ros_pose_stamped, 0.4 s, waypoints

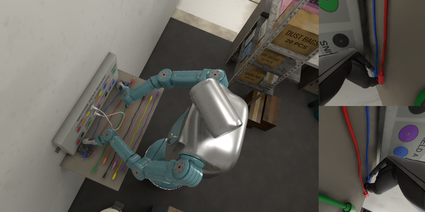R 551 -256 11, -11 -78 -62, 99 -15 1, 10, tips 14 29 124, 15 65 125, 6 43 74. L 571 295 12, 4 78 -62, -100 4 -2, 11, tips 14 -28 125, 15 -65 126, 6 -43 74. Base. Camera 224 421 1346, 3 -42 -91, -92 -37 14
right_pose: {position: {x: 0.5511, y: -0.2560, z: 0.0114}, orientation: {x: 0.683, y: 0.586, z: -0.329, w: 0.286}}
right_gripper: {position: 0.0102}
right_thumb: {thumb_x: 0.0145, thumb_y: 0.0289, thumb_z: 0.1241}
right_index: {index_x: 0.0150, index_y: 0.0649, index_z: 0.1249}
right_middle: {middle_x: 0.0062, middle_y: 0.0433, middle_z: 0.0739}
left_pose: {position: {x: 0.5709, y: 0.2954, z: 0.0117}, orientation: {x: -0.627, y: 0.646, z: 0.296, w: 0.318}}
left_gripper: {position: 0.0111}
left_thumb: {thumb_x: 0.0143, thumb_y: -0.0282, thumb_z: 0.1246}
left_index: {index_x: 0.0154, index_y: -0.0651, index_z: 0.1257}
left_middle: {middle_x: 0.0064, middle_y: -0.0435, middle_z: 0.0743}
base: {forward: 0.0000, left: 0.0000, turn_left: 0.000}

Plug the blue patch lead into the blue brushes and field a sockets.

right_pose: {position: {x: 0.5511, y: -0.2561, z: 0.0094}, orientation: {x: 0.683, y: 0.586, z: -0.329, w: 0.287}}
right_gripper: {position: 0.0047}
right_thumb: {thumb_x: 0.0155, thumb_y: 0.0327, thumb_z: 0.1240}
right_index: {index_x: 0.0160, index_y: 0.0619, index_z: 0.1249}
right_middle: {middle_x: 0.0061, middle_y: 0.0432, middle_z: 0.0739}
left_pose: {position: {x: 0.5709, y: 0.2963, z: 0.0086}, orientation: {x: -0.627, y: 0.647, z: 0.296, w: 0.318}}
left_gripper: {position: 0.0019}
left_thumb: {thumb_x: 0.0152, thumb_y: -0.0342, thumb_z: 0.1246}
left_index: {index_x: 0.0154, index_y: -0.0591, index_z: 0.1257}
left_middle: {middle_x: 0.0064, middle_y: -0.0432, middle_z: 0.0743}
base: {forward: 0.0001, left: 0.0000, turn_left: 0.000}
